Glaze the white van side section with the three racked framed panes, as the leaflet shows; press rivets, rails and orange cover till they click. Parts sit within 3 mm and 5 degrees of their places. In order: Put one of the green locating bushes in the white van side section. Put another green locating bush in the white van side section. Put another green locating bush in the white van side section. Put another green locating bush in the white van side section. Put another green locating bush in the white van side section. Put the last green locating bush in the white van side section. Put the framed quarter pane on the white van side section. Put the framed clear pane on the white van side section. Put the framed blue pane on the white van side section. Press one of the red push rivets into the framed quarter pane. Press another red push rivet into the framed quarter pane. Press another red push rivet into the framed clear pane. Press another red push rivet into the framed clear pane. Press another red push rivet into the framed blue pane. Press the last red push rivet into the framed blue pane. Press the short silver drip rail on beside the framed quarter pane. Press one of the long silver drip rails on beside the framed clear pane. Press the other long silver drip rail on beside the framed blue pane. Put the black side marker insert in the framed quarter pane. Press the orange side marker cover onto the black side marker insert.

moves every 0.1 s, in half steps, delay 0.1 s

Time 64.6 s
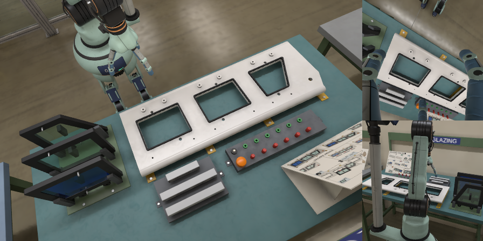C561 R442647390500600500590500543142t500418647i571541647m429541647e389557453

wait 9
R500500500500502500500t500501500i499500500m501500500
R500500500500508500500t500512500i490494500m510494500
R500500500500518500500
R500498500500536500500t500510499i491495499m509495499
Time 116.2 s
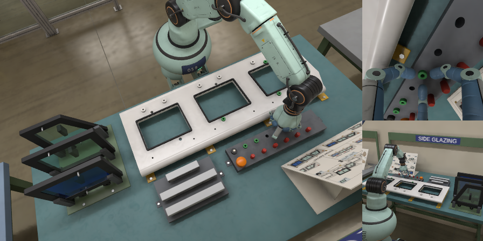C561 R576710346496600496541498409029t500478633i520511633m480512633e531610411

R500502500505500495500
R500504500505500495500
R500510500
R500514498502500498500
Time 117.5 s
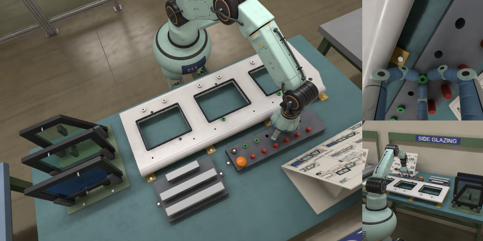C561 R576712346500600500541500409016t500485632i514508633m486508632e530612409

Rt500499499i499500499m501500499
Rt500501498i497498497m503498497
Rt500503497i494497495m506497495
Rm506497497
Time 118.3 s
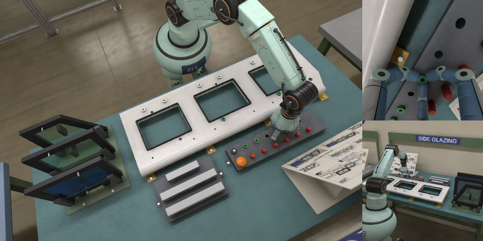C561 R576713346500600500541500409013t500486631i513507631m487507632e530612409

hold
hold
hold
hold
R500492500
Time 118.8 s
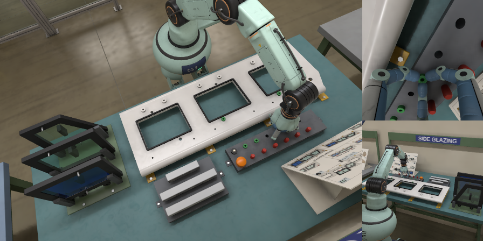C561 R576713346500600500541500409013t500486631i513507632m487507632e530612409

R500478500
R500462500
R500446500
R487444513
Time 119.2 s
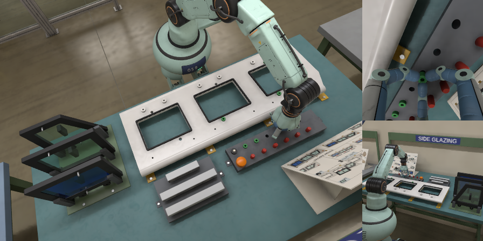C561 R576707346500600500541500409013t500486631i513507632m487507632e529608411

R463450537i495497497m505497496
R441466558
R430482571
R427494576
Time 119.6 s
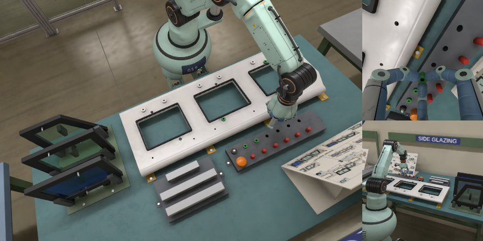C561 R567697355500600499541499409013t500486631i513507632m487507631e521594420

R425498578
R423498577502500502500
R425498576
R427496576
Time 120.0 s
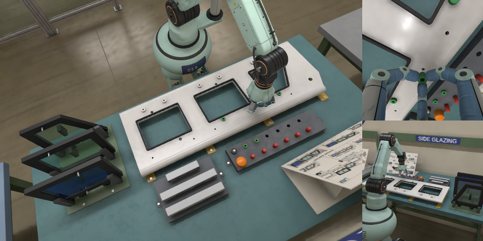C561 R551697371500600500541500409013t500486631i513507632m487507631e511581432

R425498576
R423498577
R425498576
R426496574
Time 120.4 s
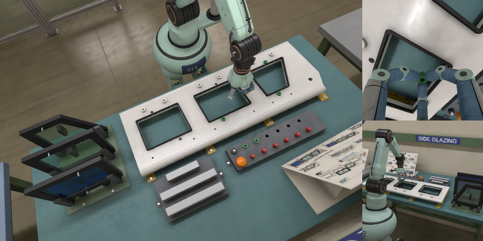C561 R534696388500600500541500409013t500486631i513507632m487507631e502573445

R430498571m504497497
R440502561
R458510542
R477512524
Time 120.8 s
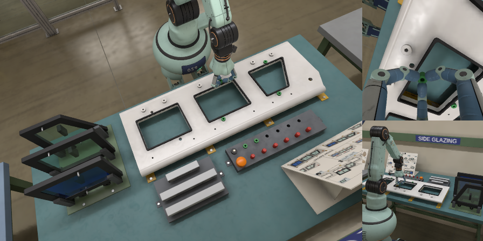C561 R521697402501600500541500409013t500486631i513506632m487506631e496569455

R492508508
hold
hold
hold
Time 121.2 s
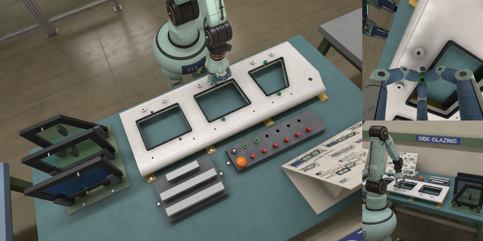C561 R519698404500600500541500409013t500486631i512506632m487506631e496569455

R500510500
R500522500
R502522500
R502516500
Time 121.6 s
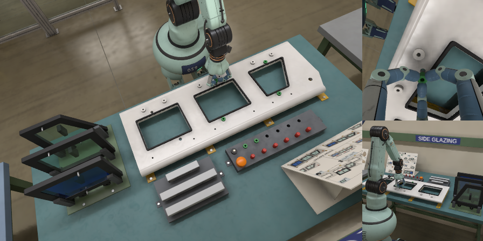C561 R519701404500600501541501409013t500486631i512506632m487506631e497570452

R500512500
R500510500
hold
hold
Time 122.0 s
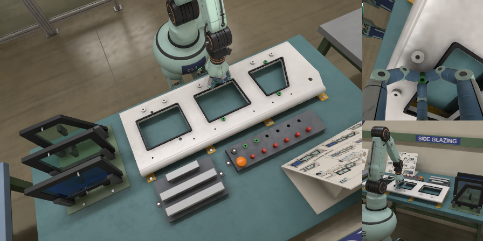C561 R519703404500600501541501409013t500486631i512506632m487506631e498570451

hold
Rt500502500i498498499m502498499
Rt500501500i499500500m501500500
Rt500498500i502501500m498501500
Rt500498499
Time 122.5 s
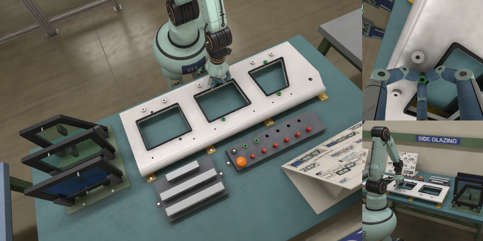C561 R519703404500600500541500409014t500485632i513507632m486507632e498570451

Rt500498499
hold
Rt500499500i501501500m500501500
Rt500499501
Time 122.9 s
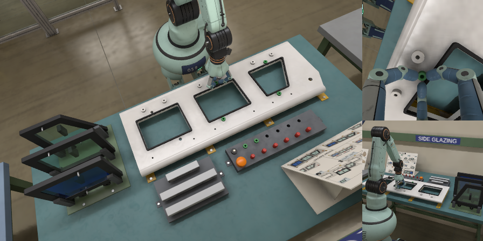C561 R519703404500600500541500409018t500483631i514507632m485507632e498570451

Ri501501501m499501501
Ri501501501m499501501
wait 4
R505480493t500496500i504503500m496503500
R512462479
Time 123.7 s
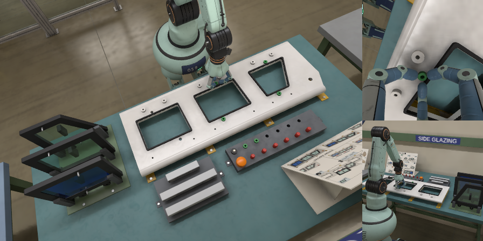C561 R519702404500600501541501409022t500481632i516509633m483509633e497570452

R525466449i503502500m497502500
R538484422
R547496407
R548500405
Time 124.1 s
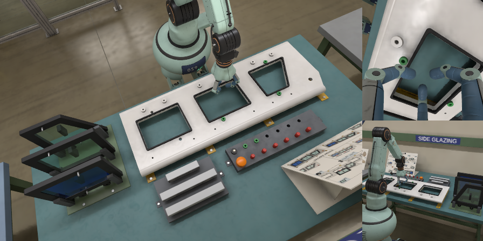C561 R526697389500600501541501409029t500478632i519511633m481511633e501573445

R548500405
R548502405
R548502405
R548502403
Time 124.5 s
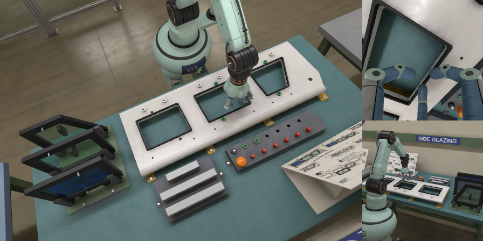C561 R537697368499600501541501409029t500478632i519511633m481511633e508581430

R546500406
R546500406
R548502405
R547506409
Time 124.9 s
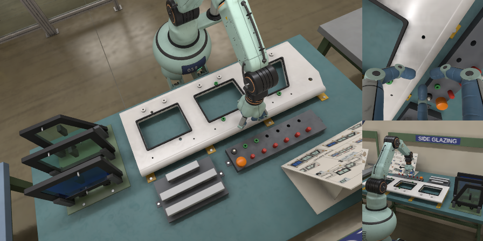C561 R547697348499600501541501409029t500478632i519511633m481511633e514594416

R539522426
R527540447
R514548470
R504550489
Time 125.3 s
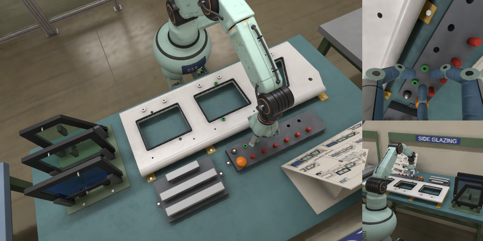C561 R553705336499600501541501409029t500478632i519511633m481511633e519607407

R500544500
R500540502
R500524500
hold
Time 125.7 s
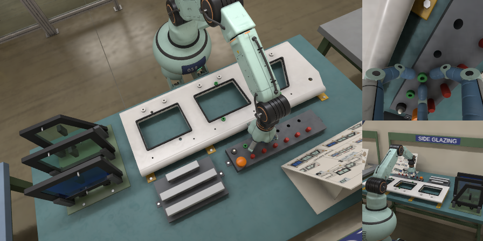C561 R554712335500600501541501409028t500478632i519511632m481511632e520610405

hold
Rt500505500i496498500m504498500
hold
hold
Rt500503500i496498500m504498500
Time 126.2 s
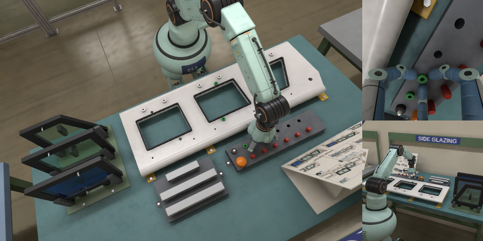C561 R553712335500600500541500409021t500482632i516509632m484509632e520610405

Rt500503501i496498501m504498501
Rt500503501
Rt500499500i499499500m501499500
R500502500t500501499i498498498m502499498
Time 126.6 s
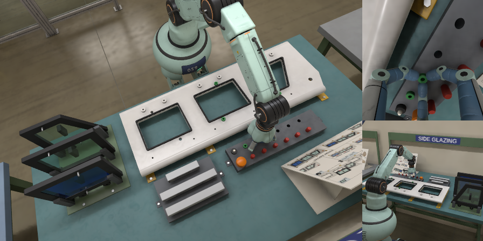C561 R553712335500600500541500409015t500485633i513508633m487508633e520610405

Rt500503497i495497496m505497496
R500500500t500504497i494497496m506497496
R500488500t500504498
R500472500
